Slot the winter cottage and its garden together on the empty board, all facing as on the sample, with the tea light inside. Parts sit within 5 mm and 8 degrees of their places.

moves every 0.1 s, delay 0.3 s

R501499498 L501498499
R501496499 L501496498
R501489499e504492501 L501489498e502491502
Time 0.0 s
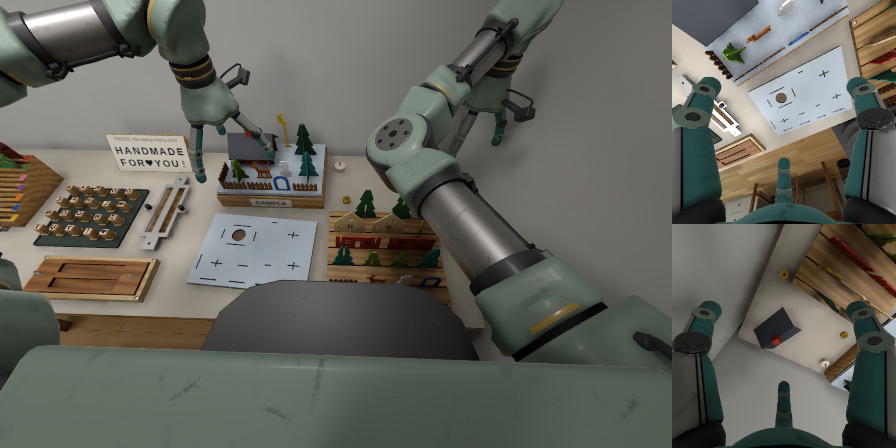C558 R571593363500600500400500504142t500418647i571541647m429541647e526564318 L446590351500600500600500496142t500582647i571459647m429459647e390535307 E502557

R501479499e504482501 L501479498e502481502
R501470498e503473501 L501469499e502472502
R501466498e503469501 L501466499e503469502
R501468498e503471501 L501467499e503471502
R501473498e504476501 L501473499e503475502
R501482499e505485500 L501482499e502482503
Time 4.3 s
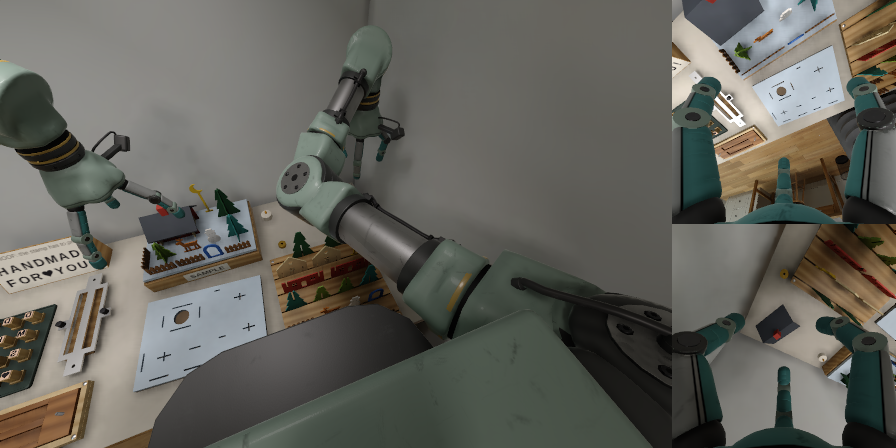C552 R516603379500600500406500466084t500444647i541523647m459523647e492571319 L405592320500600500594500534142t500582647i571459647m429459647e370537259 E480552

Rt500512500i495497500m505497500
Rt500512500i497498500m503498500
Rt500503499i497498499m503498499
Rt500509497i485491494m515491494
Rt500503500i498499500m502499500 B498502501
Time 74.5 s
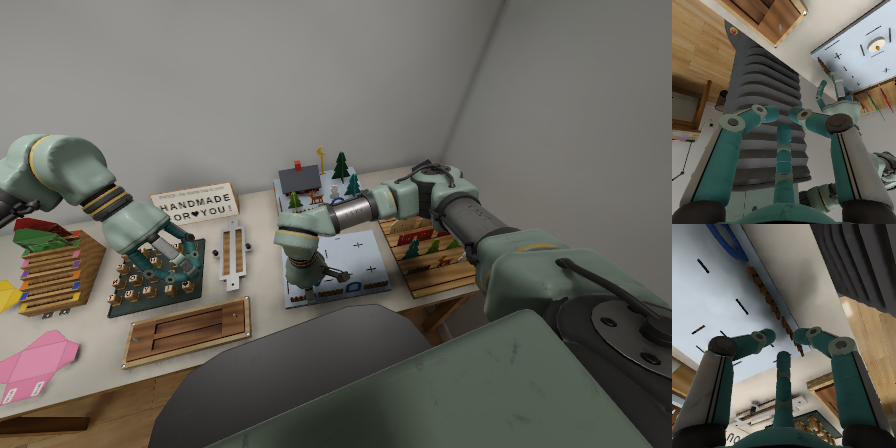C552 R486651315501600498424500435025t500480646i518511647m482510646e551587335 L432607304548583472513525596014t500515647i513493646m487493647e369565259 E480552

R577488518500498500500
R578491518500498500500
R577494518501498500500
R577496519501498500500
R577499518501498500500
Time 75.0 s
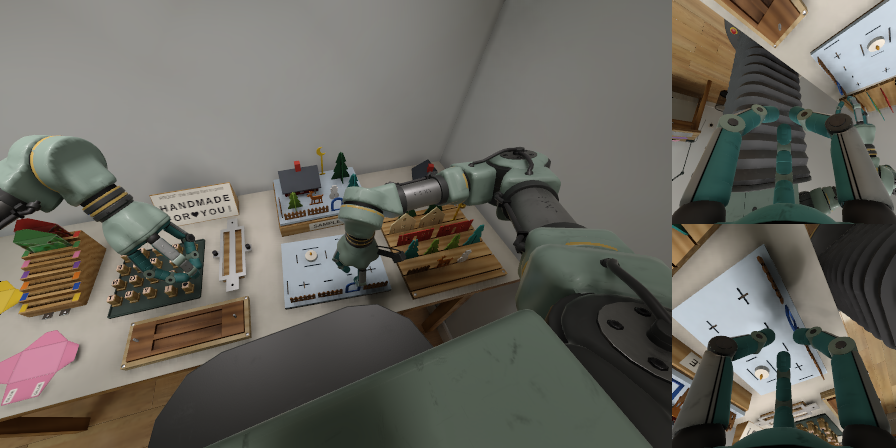C552 R516643322500600499426500433025t500480646i518510647m482510646e582577333 L431607304548583472513525596014t500515647i513493646m487493647e369565259 E480552

R573501517
R566504516501499500500
R553506512
R539509509
R523512505500499500500
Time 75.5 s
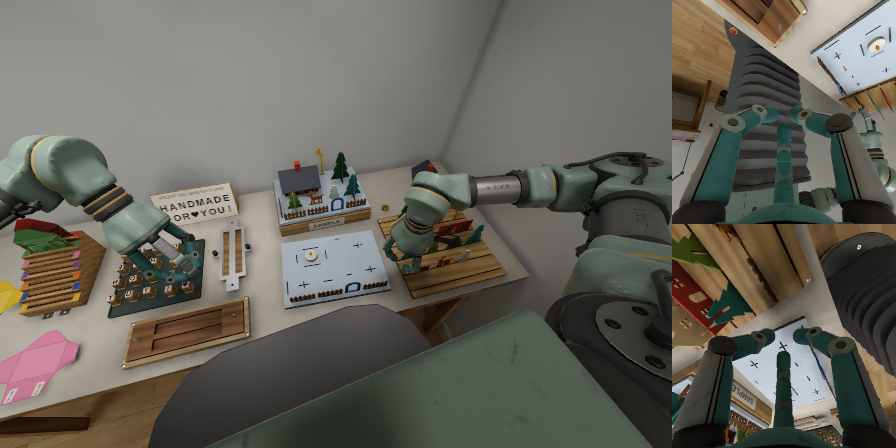C552 R547643330500600500427500431025t500480646i518510647m482510646e611568316 L431607304548583472513525596014t500515647i513493646m487493647e369565259 E480552

R511513502
R503510500
hold
hold
hold
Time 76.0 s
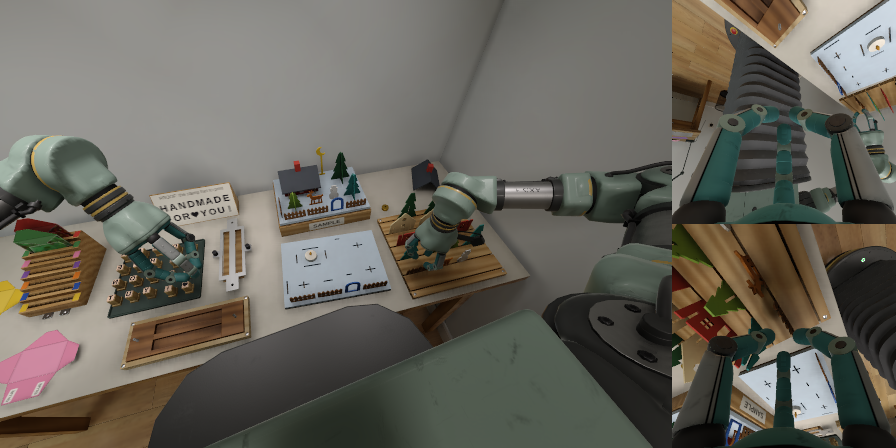C552 R560648334499600500428499430025t500480646i518510647m482510646e621564306 L431607304548583472513525596014t500515647i513493646m487493647e369565259 E480552

hold
hold
hold
R498498499
hold
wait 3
